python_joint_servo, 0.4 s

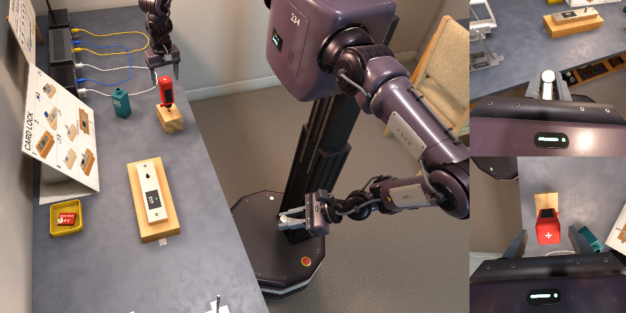R joints 101 75 -123 113 -68 -6 -150, 380 -356 226, 0 -1 -100, 99 10 0, 73. L joints 6 90 -109 122 57 6 -135, 217 290 179, 73 -38 -57, -46 -89 0, 23. Torso joints 910. Base. Camera 581 702 1066, -28 -58 -77, -93 37 5
right.servo_j([1.764, 1.310, -2.151, 1.975, -1.189, -0.111, -2.614])
right.gripper.move(0.073)
left.servo_j([0.112, 1.576, -1.904, 2.137, 0.996, 0.111, -2.363])
left.gripper.move(0.023)
torso.move(0.910)
base.move(0.000, 0.000, 0.000)

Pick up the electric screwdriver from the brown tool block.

right.servo_j([1.633, 1.244, -2.187, 1.894, -1.035, -0.159, -2.642])
right.gripper.move(0.066)
left.servo_j([0.112, 1.577, -1.904, 2.138, 0.997, 0.112, -2.364])
left.gripper.move(0.000)
